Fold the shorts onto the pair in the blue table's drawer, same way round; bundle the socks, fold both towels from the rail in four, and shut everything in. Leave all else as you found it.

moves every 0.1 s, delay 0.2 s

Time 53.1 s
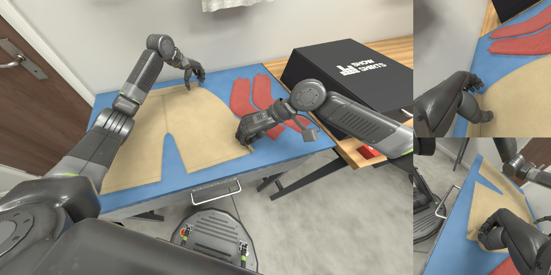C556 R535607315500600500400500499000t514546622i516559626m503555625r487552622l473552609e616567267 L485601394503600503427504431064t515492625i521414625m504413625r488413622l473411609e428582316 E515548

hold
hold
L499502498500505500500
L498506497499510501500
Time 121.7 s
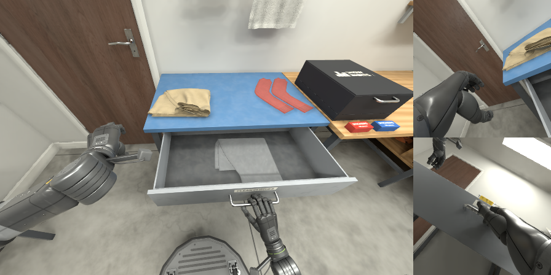C548 R547647294468532589488405530000t565596580i523580605m504584611r487578605l468568591e584613184 L435591324481587546532550419062t515492624i521414626m504414625r488414622l473412609e383590255 E494540

R501503491
R501503487
R502503484
R502503484i499500500l500496499
R501503488
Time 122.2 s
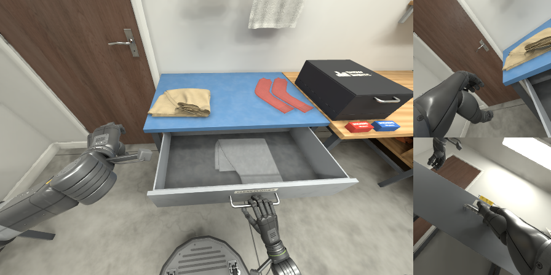C548 R547647292468532589488405530000t565596580i524581605m504584611r487578605l469568591e584612182 L435591324481587546532550419062t515492624i521414626m504414625r488414622l473412609e383590254 E494540

Ri499499500l500497499
R501503495i500499500
hold
R501503495l501496499
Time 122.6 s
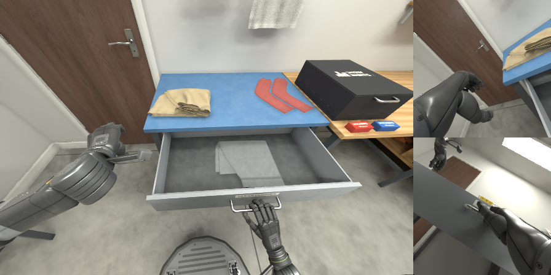C548 R548647289468532589488405530000t565596580i523580605m504584611r487578605l468569591e584611181 L435591324481587546532550419062t515492624i521414626m504414625r488414622l473412609e383590255 E494540

R502503491
R502503486
R502503483
R502503484
R502502488
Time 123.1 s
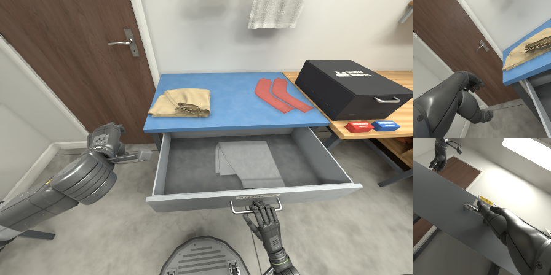C548 R548647288468532589488405530000t565596580i523580605m504584611r487578605l468569591e585610179 L435591324481587546532550419062t515492624i521414626m504414625r488414622l473412609e383590254 E494540

hold
R501503496
Ri501500500
R501503495
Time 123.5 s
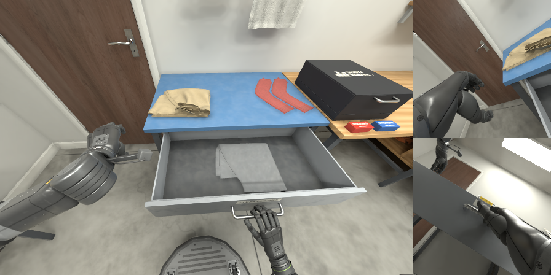C548 R548647284468532589488405530000t565596580i523580605m504584611r487578605l468569591e584608178 L435591324481587546532550419062t515492624i521414626m504414625r488414622l473412609e383590255 E494540

R501503492
R502503487l501496498
R502503485
R502503485
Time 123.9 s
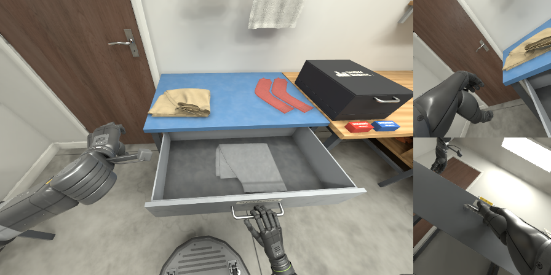C548 R548647284468532589488405530000t565596580i524580605m504584611r487578605l468569591e584608177 L435591324481587546532550419062t515492624i521414626m504414625r488414622l473412609e383590255 E494540

R501502489i499500500
Rl501496499
hold
R501503496l501496500
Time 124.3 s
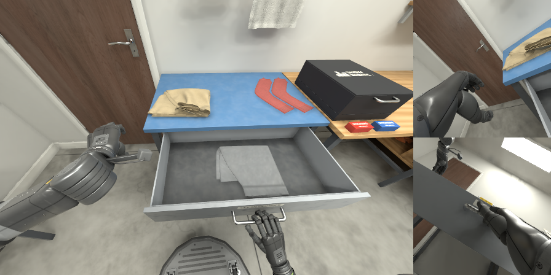C548 R548647280468532589488405530000t565596580i524580605m504584611r487578605l468569590e584606175 L435591324481587546532550419062t515492624i521414626m504414625r488414622l473412609e383590255 E494540

R501502496
R501500500
R500497503
R500492503
R500488502l500498500
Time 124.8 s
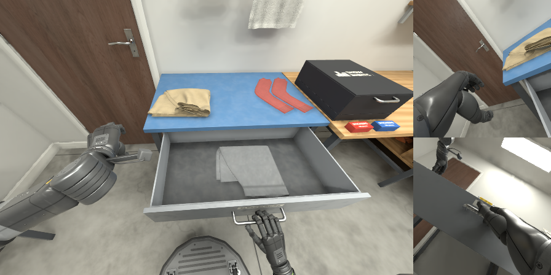C548 R548647280468532589488405530000t565596580i523580605m504584611r487578605l469567591e584606176 L435591324481587546532550419062t515492624i521414626m504414625r488414622l473412609e383590255 E494540

R500487501l499501500
R500487501l499503501
R501487501
R501487501l500502500
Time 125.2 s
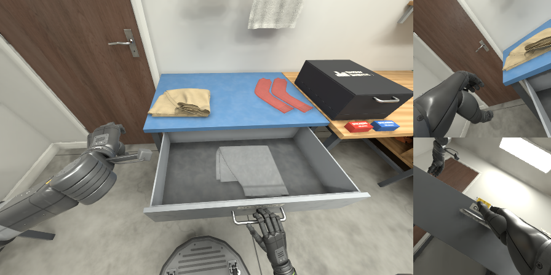C548 R548642281469531590490405529000t565596580i523580605m504584611r487578605l469566590e584604174 L435591324481587547532550419062t515492624i521414626m504414625r488414622l473412609e383590255 E494540

R500487500l500501500
R500486500
R500480500
R500474499
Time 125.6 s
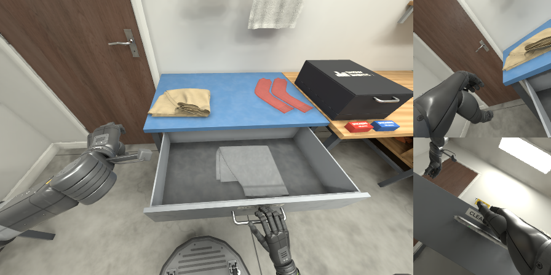C548 R548637281469531590490405529000t565596580i523580605m504584611r487578605l468568591e584602172 L435591324481586547532550420062t515492624i521414626m504414625r488414622l473412609e383590255 E494540

R501471498
R501470499
R499468503497500499500
R498466508495500498500
